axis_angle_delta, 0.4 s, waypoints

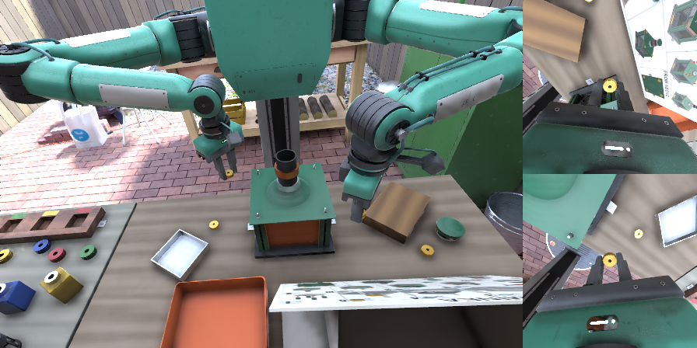R 403 -145 967, 0 0 -100, 70 -72 0, 25. L 567 143 969, -1 0 -100, 84 -55 0, 25. Base. Camera 912 -6 1392, -75 -8 -65, 0 99 -12

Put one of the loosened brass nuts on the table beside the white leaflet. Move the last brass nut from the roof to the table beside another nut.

right position: 0.0 -4.0 -7.0; rotation: 0.01 -0.01 -1.00 18.0; gripper: 0.0
left position: 1.0 5.0 -8.0; rotation: 0.00 0.00 -1.00 16.7; gripper: 0.0
base: 0.1 -0.1 0.0
